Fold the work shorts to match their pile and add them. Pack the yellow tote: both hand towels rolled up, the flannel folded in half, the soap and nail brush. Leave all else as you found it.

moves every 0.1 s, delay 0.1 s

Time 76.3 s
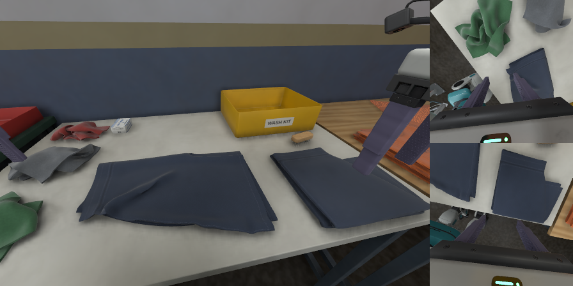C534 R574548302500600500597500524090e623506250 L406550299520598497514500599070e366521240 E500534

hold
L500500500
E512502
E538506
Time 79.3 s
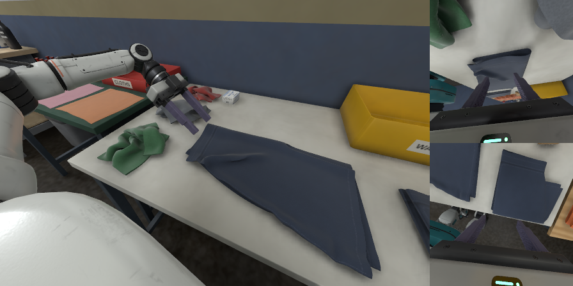C540 R603546246500600500593500464090e613503175 L492574359569564466544500590070e401530321 E536540

hold
hold
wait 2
L499499500
L498499499 B500500498
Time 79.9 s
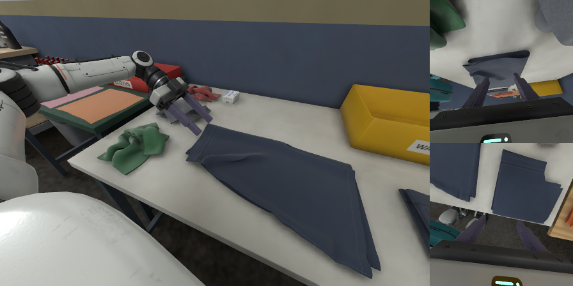C540 R603546246500600500593500464090e613503175 L493575360571562467542500591070e401531322 E536540

R500500499 L497500499 B501500496
R501500497500501500500 L497500499 B502500494
R501500497 L496500499500499500500 B502500493
R501500497 L493500498 B502500491
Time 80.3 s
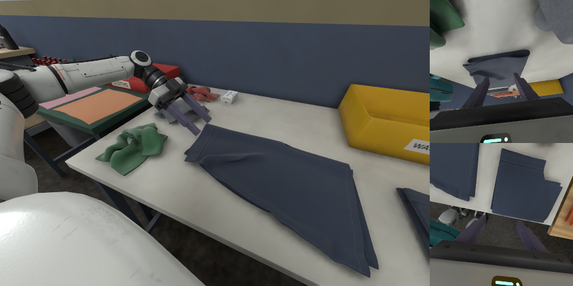C540 R603546245500600500593500463090e613504175 L492575359571562467542500591070e400531321 E536540

R501499496500501500500 L491500498500499500500 B502500489
R501500496 L490500498500498500500 B503500487
R501500497500501500500 L488500497500498500500 B503500485
R501500497 L486500496500498500500 B504500484
